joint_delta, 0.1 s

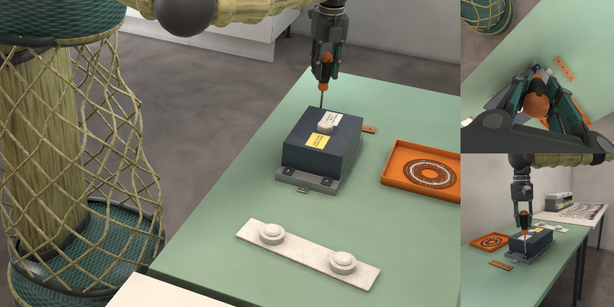R joints 84 19 86 93 -97 -84 131, 738 92 1012, 1 0 -100, 84 55 1, 30. Torso joints 805. Camera 1088 -1362 1701, -32 78 -54, 92 40 3

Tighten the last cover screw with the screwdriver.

R506500493498508507247491
